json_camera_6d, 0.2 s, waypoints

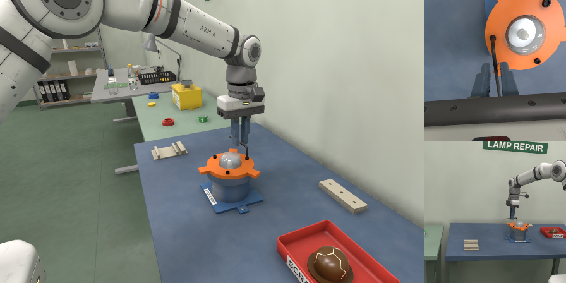R 74 -5 673, 3 90 43, -92 19 -34, 15. Camera 419, -4 -90 -42
{"arm": {"position": [0.074, -0.005, 0.673], "rotation": [0.385, 0.383, -0.840, -0.922, 0.187, -0.338], "gripper": 0.015}}

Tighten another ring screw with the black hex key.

{"arm": {"position": [0.070, -0.009, 0.684], "rotation": [0.385, 0.383, -0.840, -0.923, 0.187, -0.337], "gripper": 0.015}}
